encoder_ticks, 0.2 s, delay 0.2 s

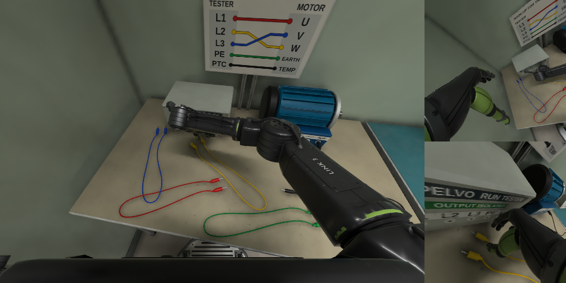R joints 72 -7 -90 62 38 -100 121, 549 39 53, 7 3 -100, 63 -78 2, 39, tips 15 20 124, 24 75 126, 6 74 126, -10 40 66, -21 40 59. L joints 7 142 42 83 132 -93 27, 328 277 627, 0 0 -100, -100 0 0, 96, tips 15 12 123, 21 -106 124, 4 -106 125, -13 -107 122, -28 -104 102. Torso joints 473. Base. Head 0 52. Camera 98 3 585, 62 0 -79, 0 -100 0
2869,1973,1021,2757,2486,909,3426,39,15,20,124,24,75,126,6,74,126,-10,40,66,-21,40,59,2123,3659,2524,2996,3554,985,2352,96,15,12,123,21,-106,124,4,-106,125,-13,-107,122,-28,-104,102,473,0,0,2048,2048,2636

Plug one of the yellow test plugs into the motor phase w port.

2866,1964,1019,2741,2483,918,3419,41,15,20,124,23,73,126,6,74,126,-10,40,66,-21,39,59,2124,3658,2524,2996,3554,985,2352,96,15,12,123,21,-106,124,4,-106,125,-13,-107,122,-28,-104,102,473,0,0,2048,2049,2635
